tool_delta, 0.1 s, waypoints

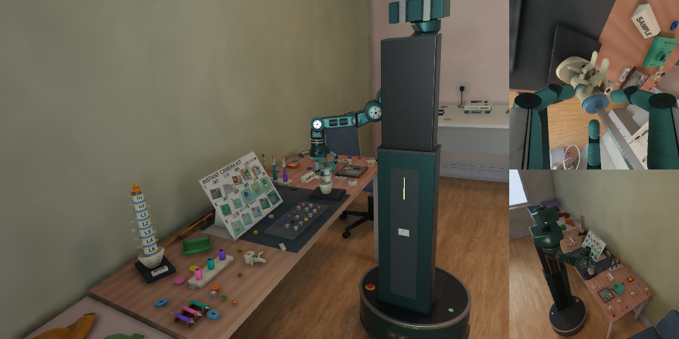R 282 677 1833, 32 87 38, 55 -50 67, 58, tips 0 -41 148, 31 18 143, -31 18 142. Base. Camera 841, -4 33 94, 99 12 0

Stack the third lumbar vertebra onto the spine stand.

R500503494500500500514t500497504i508504510m492504510 B501500500
